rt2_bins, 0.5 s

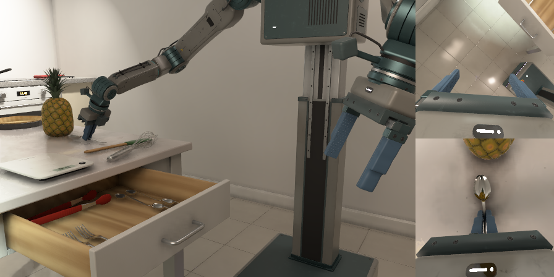R 400 -724 779, 5 -50 -87, -99 -11 0, 6. L 709 280 901, 13 -34 -93, -80 -59 11, 110. Camera 1242 395 1047, -81 -55 -21, -56 83 -1

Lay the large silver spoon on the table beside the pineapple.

0 128 128 128 129 128 128 185 128 128 128 128 128 128 0
